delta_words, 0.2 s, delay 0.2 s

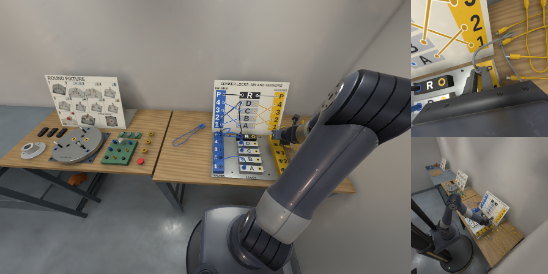R 385 594 490, 4 78 62, 100 0 -6, 13. Base. Camera 662, 0 78 63, 100 0 0

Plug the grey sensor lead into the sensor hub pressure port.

R left 1 down 5 near 1 tipaway 0 close 13
